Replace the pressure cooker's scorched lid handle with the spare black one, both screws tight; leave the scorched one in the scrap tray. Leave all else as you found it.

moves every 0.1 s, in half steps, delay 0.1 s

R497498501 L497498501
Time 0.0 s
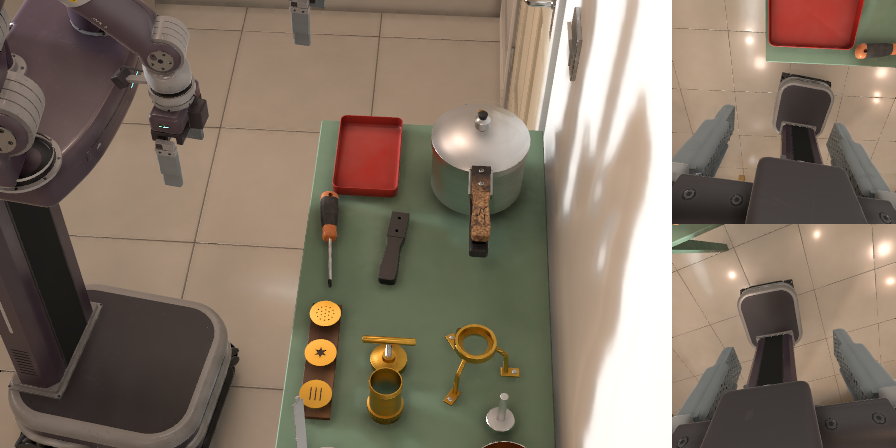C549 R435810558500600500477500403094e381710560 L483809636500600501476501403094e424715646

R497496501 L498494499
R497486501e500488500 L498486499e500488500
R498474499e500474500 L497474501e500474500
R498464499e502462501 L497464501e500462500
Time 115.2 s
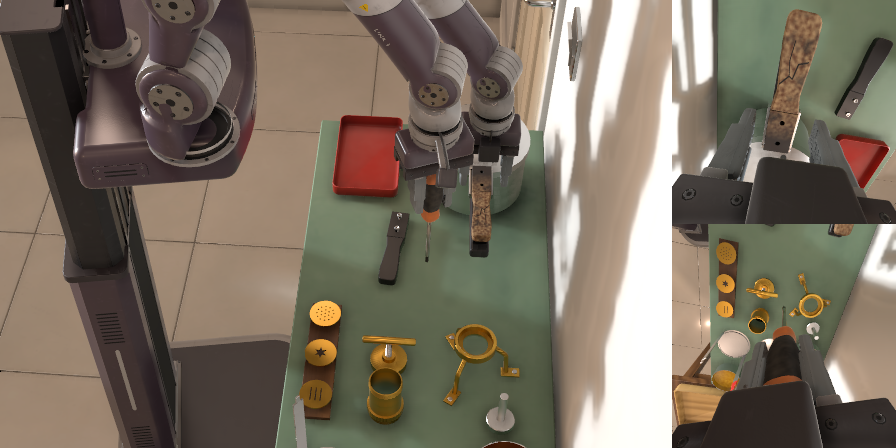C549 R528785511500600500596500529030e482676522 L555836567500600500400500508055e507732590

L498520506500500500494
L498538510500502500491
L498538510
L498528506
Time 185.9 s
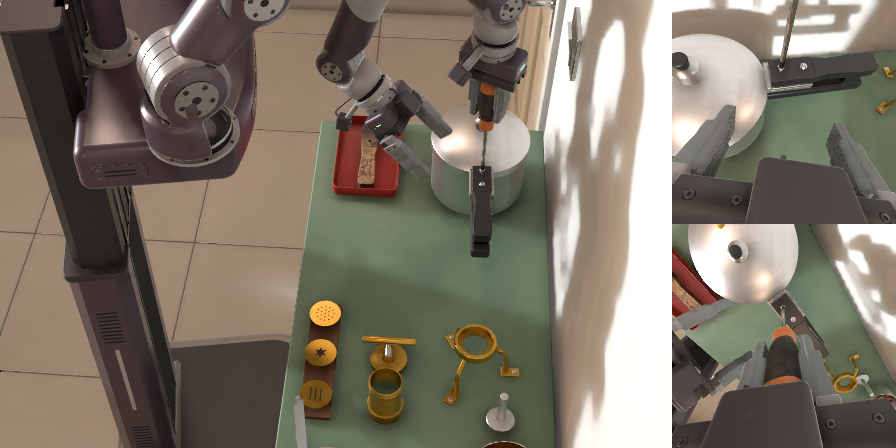C549 R555806577501600500580499440030e506703556 L536835581568567471460500408093e508728593

R495502502502620501500
R497502501502620501500
R497502501502622501500
R497502501502620501500
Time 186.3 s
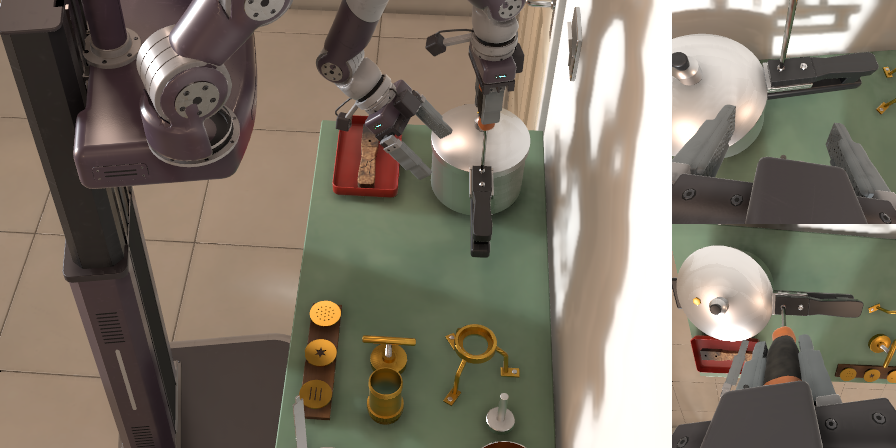C549 R555806578501600499505499400030e506704556 L536835581568567471460500408093e508728593

R497502501502620501500
R497502501502622501500
R497502501502622501500
R497502501500622500500
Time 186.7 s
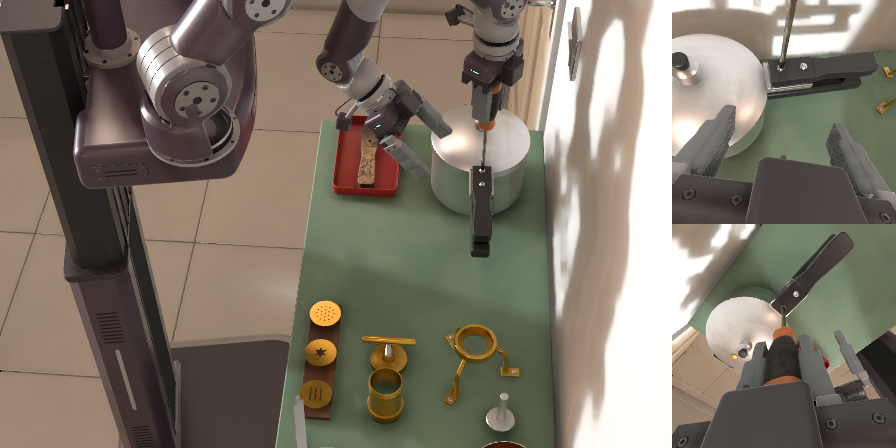C549 R555806578500600500427500431030e506704556 L536835581568567471460500408093e508728593

R497502501500620500500
R498502499501620498500
R498502499503620499500
R498502499502612501500
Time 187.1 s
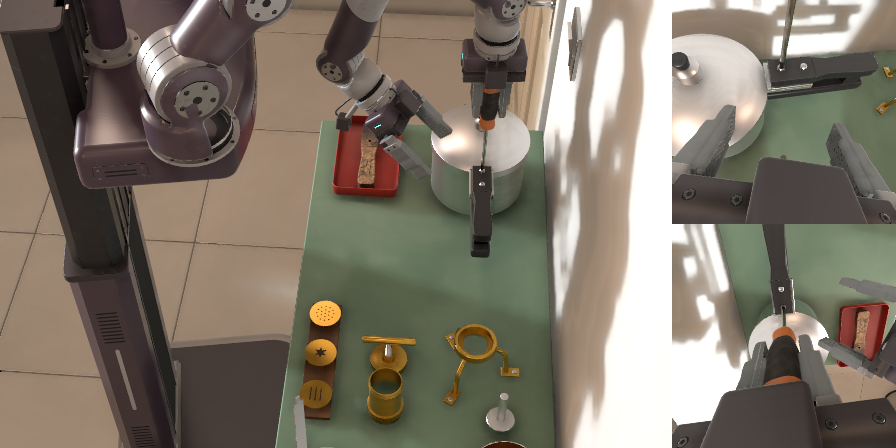C549 R555806578500600499401501511030e506704557 L536835581568567471460500408093e508728593

R498502499500572500500
R498502499500530500500
hold
hold
